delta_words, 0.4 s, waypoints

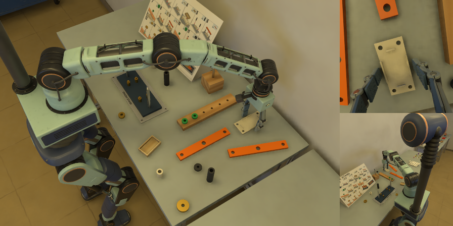R 314 1144 792, -1 100 0, -51 0 86, 72. Base. Camera 1168, -1 81 59, 100 1 0

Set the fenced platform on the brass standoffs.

R right 0 close 26 B500500500
